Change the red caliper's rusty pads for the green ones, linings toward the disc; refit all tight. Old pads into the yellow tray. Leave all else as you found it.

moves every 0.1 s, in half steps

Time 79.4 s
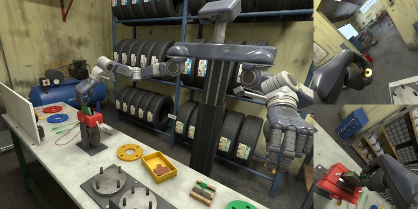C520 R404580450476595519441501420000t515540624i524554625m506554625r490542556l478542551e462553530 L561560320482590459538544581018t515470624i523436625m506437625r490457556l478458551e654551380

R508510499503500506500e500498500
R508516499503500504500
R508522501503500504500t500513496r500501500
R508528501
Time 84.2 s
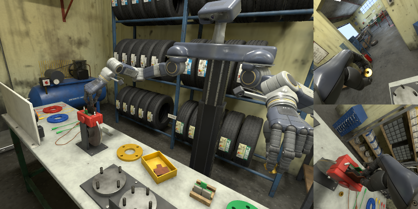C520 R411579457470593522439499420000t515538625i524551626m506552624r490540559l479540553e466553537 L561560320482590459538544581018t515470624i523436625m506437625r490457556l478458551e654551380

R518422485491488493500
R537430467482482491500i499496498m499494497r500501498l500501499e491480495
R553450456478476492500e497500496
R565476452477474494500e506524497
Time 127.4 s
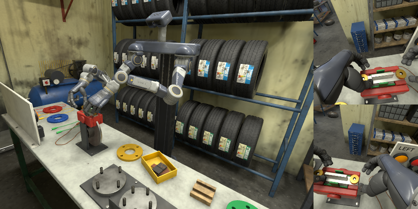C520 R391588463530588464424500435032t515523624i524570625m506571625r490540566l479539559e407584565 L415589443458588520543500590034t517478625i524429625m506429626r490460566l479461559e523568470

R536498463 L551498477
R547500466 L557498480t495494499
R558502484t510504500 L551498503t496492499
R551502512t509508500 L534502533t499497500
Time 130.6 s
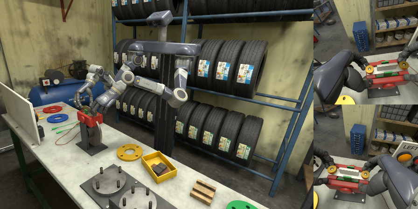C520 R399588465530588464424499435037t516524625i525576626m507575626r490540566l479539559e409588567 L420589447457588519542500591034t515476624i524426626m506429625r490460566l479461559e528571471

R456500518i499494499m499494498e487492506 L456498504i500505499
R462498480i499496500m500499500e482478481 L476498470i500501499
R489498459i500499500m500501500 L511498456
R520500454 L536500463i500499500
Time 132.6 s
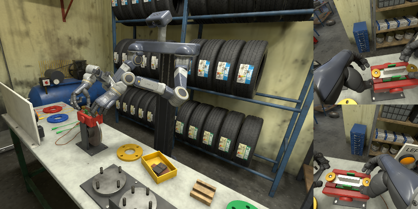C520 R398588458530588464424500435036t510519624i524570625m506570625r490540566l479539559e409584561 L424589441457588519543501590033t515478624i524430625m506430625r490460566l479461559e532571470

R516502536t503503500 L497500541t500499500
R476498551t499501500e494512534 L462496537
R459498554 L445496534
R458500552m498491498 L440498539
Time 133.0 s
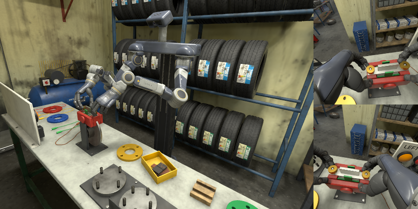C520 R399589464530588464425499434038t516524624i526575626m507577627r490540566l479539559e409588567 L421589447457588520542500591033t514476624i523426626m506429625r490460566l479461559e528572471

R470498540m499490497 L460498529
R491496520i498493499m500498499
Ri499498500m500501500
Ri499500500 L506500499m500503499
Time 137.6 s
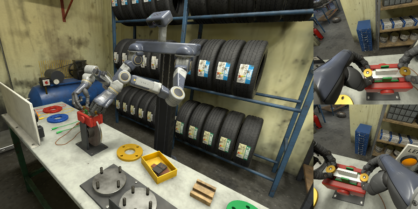C520 R397589462531589465426500433018t510531623i524563626m507565626r490540561l479540555e408585565 L419590445458589519541500591019t519471624i523437625m506438623r490460561l479461555e526570471

R505500505500578500500t509512497m499491496l500500498e524506472 L496500499500576500500t496487496l500500498
R507500503500578500500t511512497r500501497l500500498 L494498501500578502500m500500501r500499497l500499498
R508500501500574500500t512512497i498492497m500495498l500500498 L492500501500574502500l500499498
R508500497498546500500t512513497m500500501 L494498503500548502500t496487496r500499498
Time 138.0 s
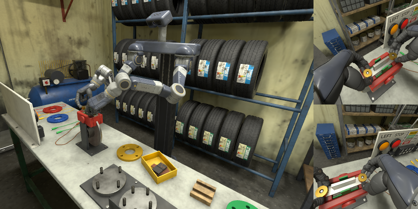C520 R397589463507588454401500485015t509532623i524563625m506560623r490541558l479540553e414586557 L419590445475588539584500555018t518471624i523437625m505438623r490459558l479460553e524564468

R503500495500516500500 Lt495489497i500505499r499499498l500499499
R502500498500504500500t512513497i498491497m500499500r499501499l500501499 Lt496487496m501504499l500499499
Lr499499499
Lr500498499
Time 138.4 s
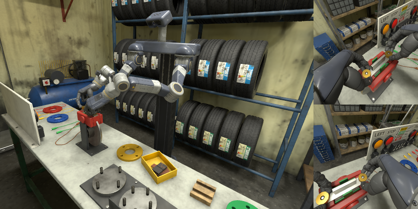C520 R397589463503588453400499492017t511531623i524564625m506561624r490542557l478541551e415585555 L418589445477588541587500548018t516471624i524439625m506436625r490458556l478459551e522563468

R502500500r500502499 L502500500500502500500
hold
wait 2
R502500500
hold
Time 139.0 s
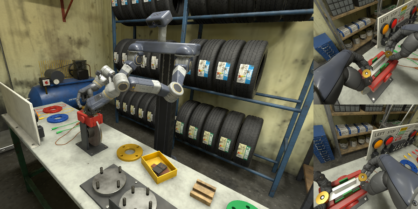C520 R398589463503588453400499492017t512531624i524564625m506561624r490543556l478541551e415586556 L418589445477588541588500548018t516471624i524439625m507436625r490457556l478458551e522563468

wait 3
R502500498t505506499i499494499m500499500 Lt498493498i500502499m500502499
R501498494502498500500t499500500i500499500m500499500 L504498499t501500500i500501500m500501500
R501486494t500499500i500502500m500502500 L504488499t500502500i500498500m500498500
R501470496t501498500i500503500m500503500 L504474499t499503500i500497500m500497500
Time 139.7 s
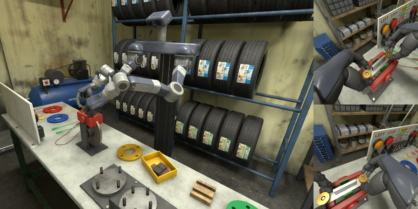C520 R397587462503588453400499492021t510528624i524565626m506563625r490543556l478541551e414585555 L418588445477588541588500548022t516473624i524437625m507435625r490457556l478458551e522563468

R504450499501496506500t502497500i500505500m500504500 L510454498496498501500t499503500i500496500m500496500
R505440503502490514500t503493500i500508500m500509500r500499502l500499502 L520444499492496499500t499507500i500490500m500492500r500501502l500501501
R501440508503482520500t503489501i500510500m500512501r500500504l501497503 L536444496482494501500t500509500i500488500m500490500r500502505l501503503
R496442515504478524500r500499504l500498505 L549448490474490500500t500507500r500501504l501502505
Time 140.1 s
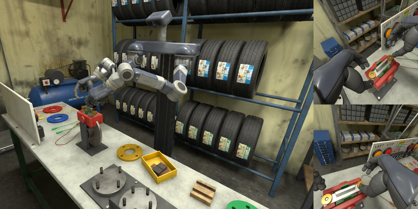C520 R397576462498589455402490484035t513522624i524573626m506571625r490543558l478540553e411580552 L422578443476591534586504550036t515479624i524428625m507427625r490458558l478460552e526560466

R493440519504474522500r500497504l500499503e469480511 L561450479475486498500t500504500r500502506e554486485
R490440522503472518500t501498500m500502500r500497504l500500502e466478516 L569446474483482495500r500501505l500500502
R489450518502478512500r500499504l501500502e474482513 L568450472490480492500r500501504l500500502
R492464514501488508500r500501503 L560454473496480490500
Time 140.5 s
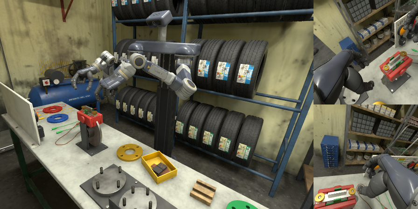C520 R395563467494590456409477465045t515517625i524577626m506577625r490540564l479539557e405576555 L438566436476596516578509562044t515483624i524424625m507423625r490459564l478461557e538556462

R495480509501494504500r500500502l501500502 L543468480497484492500r500500502l500500502
Rr500500502l500500502 L527480489495490495500
L512490498l500500502
hold
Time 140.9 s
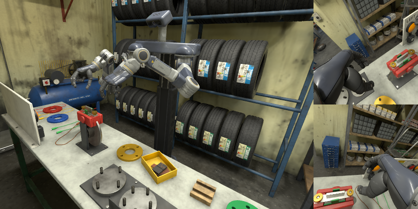C520 R394561467494590456410476463045t515517625i524577626m506577625r490540566l479539559e404575555 L443562434478597513574508567045t515483624i524424625m507423625r490459566l478461559e541553461

L500498502
hold
Ll501500500
hold
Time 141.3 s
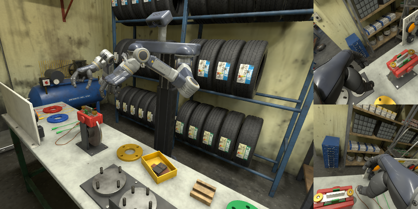C520 R394561467494590456410476463045t515517625i524577626m506577625r490540566l479539559e404575555 L443562434478597513574508567045t515483624i524424625m507423625r490459566l479461559e541553461

hold
L501498504
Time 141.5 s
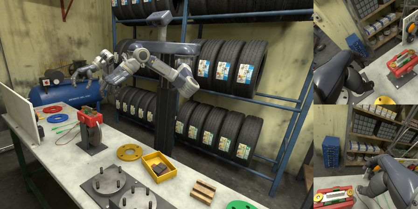C520 R394561467494590456410476463045t515517625i524577626m506577625r490540566l479539559e404575555 L443562434478597513574508567045t515483624i524424625m507423625r490459566l479461559e541553461

hold
hold
hold
hold
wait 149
done
